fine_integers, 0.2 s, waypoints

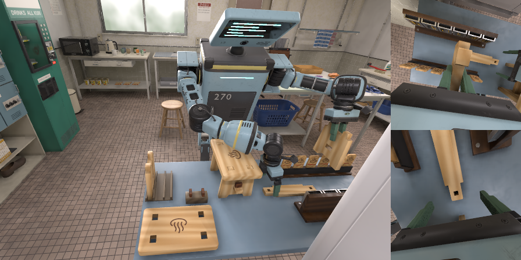R 509 96 65, 0 17 -98, 100 1 0, 110. L 463 357 265, 26 0 -97, 0 -100 0, 20. Base. Camera 1069 -305 676, -85 10 -51, 9 100 4
50932,9562,6525,-21140,-21452,-1856,10996,46316,35727,26451,-31103,-49,-4143,1960,0,0,0

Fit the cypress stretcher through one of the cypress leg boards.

50933,9562,6526,-21144,-21444,-1858,9296,46303,35746,26450,-31103,-60,-4143,0,-13,-14,0
